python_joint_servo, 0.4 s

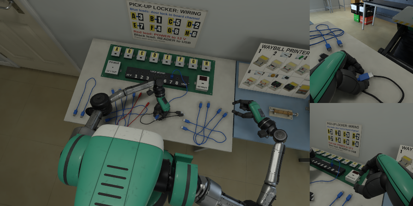R joints 119 114 -103 104 142 -55 -30, 422 -434 222, 22 63 -74, 91 14 39, 12, tips 15 28 125, 15 66 126, 7 43 74, -10 40 66, -21 39 59. L joints 75 7 -81 64 116 -95 -49, 360 -60 14, -55 29 -78, 48 88 -1, 10, tips 16 -29 125, 15 -65 126, 6 -43 74, -10 -40 66, -21 -39 60. Torso joints 208. Base. Camera 98 -89 1061, 31 6 -95, 17 -98 0
right.servo_j([2.078, 1.995, -1.800, 1.817, 2.477, -0.961, -0.517])
right.gripper.move(0.012)
right.move_thumb(0.015, 0.028, 0.125)
right.move_index(0.015, 0.066, 0.126)
right.move_middle(0.007, 0.043, 0.074)
right.move_ring(-0.010, 0.040, 0.066)
right.move_little(-0.021, 0.039, 0.059)
left.servo_j([1.303, 0.116, -1.417, 1.116, 2.021, -1.661, -0.854])
left.gripper.move(0.010)
left.move_thumb(0.016, -0.029, 0.125)
left.move_index(0.015, -0.065, 0.126)
left.move_middle(0.006, -0.043, 0.074)
left.move_ring(-0.010, -0.040, 0.066)
left.move_little(-0.021, -0.039, 0.060)
torso.move(0.208)
base.move(0.000, 0.000, 0.000)

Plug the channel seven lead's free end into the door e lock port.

right.move_ring(-0.010, 0.040, 0.065)
left.servo_j([1.301, 0.118, -1.419, 1.117, 2.019, -1.659, -0.855])
left.gripper.move(0.000)
left.move_thumb(0.015, -0.037, 0.124)
left.move_index(0.017, -0.054, 0.125)
left.move_ring(-0.010, -0.041, 0.065)
base.move(0.000, 0.000, 0.001)
